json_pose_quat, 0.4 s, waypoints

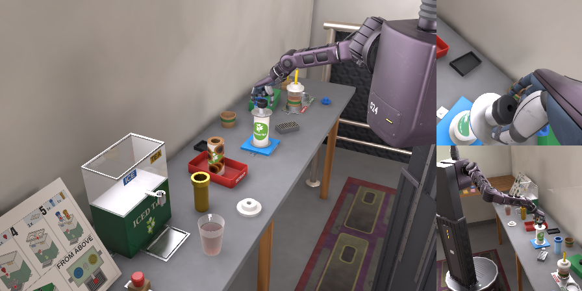R 187 -660 188, -1 0 -100, 76 -65 -1, 34, tips 11 8 104, 14 72 106, 5 37 59, -8 34 51, -18 33 46. Base. Camera 587 699 845, -14 -85 -51, -98 18 -2
{"arm": {"position": [0.187, -0.660, 0.188], "rotation": [0.003, -0.909, -0.416, 0.003], "gripper": 0.034, "thumb": [0.011, 0.008, 0.104], "index": [0.014, 0.072, 0.106], "middle": [0.005, 0.037, 0.059], "ring": [-0.008, 0.034, 0.051], "little": [-0.018, 0.033, 0.046]}, "base": [0.000, 0.000, 0.000]}

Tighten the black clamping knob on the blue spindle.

{"arm": {"position": [0.187, -0.659, 0.188], "rotation": [0.001, -0.902, -0.432, 0.002], "gripper": 0.027, "thumb": [0.013, 0.013, 0.105], "index": [0.013, 0.066, 0.106], "middle": [0.005, 0.037, 0.061], "ring": [-0.008, 0.034, 0.056], "little": [-0.017, 0.033, 0.050]}}
